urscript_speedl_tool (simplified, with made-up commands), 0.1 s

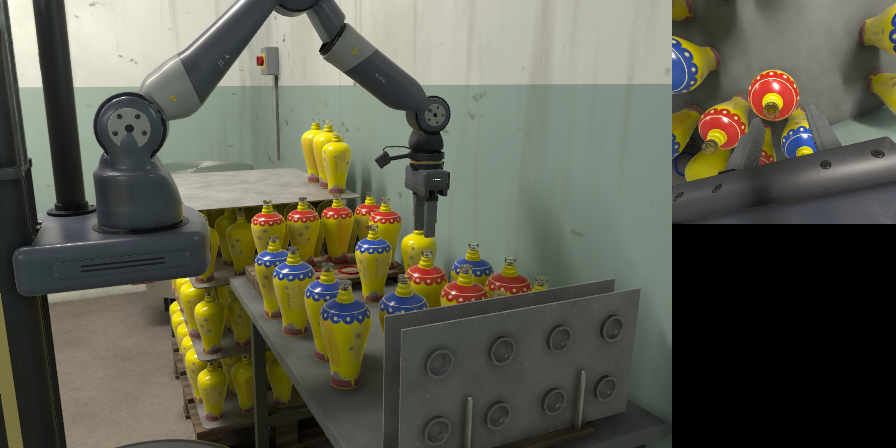R 173 278 1123, 0 100 0, -22 -1 98, 48. Base. Camera 504, 0 23 97, 100 1 0

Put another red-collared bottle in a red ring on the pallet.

speedl(in_tool([0.003, -0.042, 0.040, 0.03, 0.01, 0.06]), a=5)
rq_move(143)
set_base([0.000, 0.000, 0.00])
